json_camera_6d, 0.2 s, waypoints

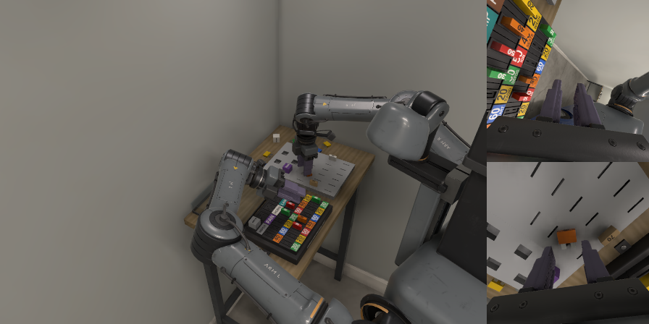R 224 20 1350, 5 77 64, 30 60 -75, 42. L 169 101 1118, 91 39 18, 41 -66 -63, 22. Base. Camera 948, -7 -77 -64
{"right": {"position": [0.224, 0.020, 1.350], "rotation": [0.954, -0.228, 0.195, 0.295, 0.596, -0.747], "gripper": 0.042}, "left": {"position": [0.169, 0.101, 1.118], "rotation": [0.125, -0.644, 0.755, 0.407, -0.661, -0.631], "gripper": 0.022}, "base": [0.000, 0.000, 0.000]}

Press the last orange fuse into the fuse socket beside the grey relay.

{"right": {"position": [0.225, 0.033, 1.361], "rotation": [0.954, -0.227, 0.194, 0.294, 0.596, -0.747], "gripper": 0.042}, "left": {"position": [0.168, 0.101, 1.118], "rotation": [0.124, -0.644, 0.755, 0.407, -0.661, -0.630], "gripper": 0.022}, "base": [0.000, 0.000, 0.000]}
